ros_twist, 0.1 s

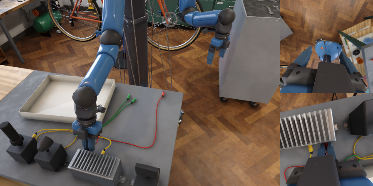R 462 -668 914, 18 -25 -95, -80 -60 0, 11. L 447 114 982, 0 0 -100, 0 -100 0, 94. Base. Camera 914 -737 1573, -59 43 -68, 61 79 -4

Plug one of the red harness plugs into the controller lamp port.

right_twist: {linear: {x: -0.003, y: -0.008, z: -0.001}, angular: {x: -0.02, y: 0.01, z: -0.03}}
right_gripper: {position: 0.030}
left_twist: {linear: {x: 0.000, y: 0.000, z: 0.000}, angular: {x: 0.00, y: 0.00, z: 0.00}}
left_gripper: {position: 0.094}
cmd_vel: {linear: {x: 0.000, y: 0.000}, angular: {z: 0.00}}
